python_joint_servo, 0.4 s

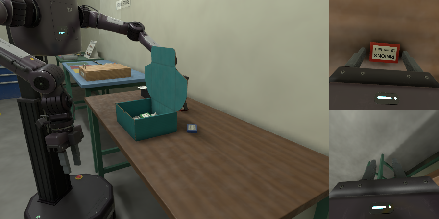R joints 69 74 -103 93 -49 -13 106, 426 -434 43, 14 -5 -99, 0 100 -5, 40. L joints 76 28 -117 53 -50 -10 -17, 629 315 24, 26 23 -94, 66 -75 0, 92. Torso joints 825. Base. Camera 876 -947 446, -25 91 -33, 96 27 0
right.servo_j([1.200, 1.292, -1.806, 1.630, -0.864, -0.225, 1.855])
right.gripper.move(0.040)
left.servo_j([1.332, 0.481, -2.043, 0.930, -0.865, -0.179, -0.302])
left.gripper.move(0.092)
torso.move(0.825)
base.move(0.000, 0.000, 0.000)

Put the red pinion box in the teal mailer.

left.servo_j([1.315, 0.466, -2.045, 0.899, -0.854, -0.173, -0.310])
left.gripper.move(0.088)
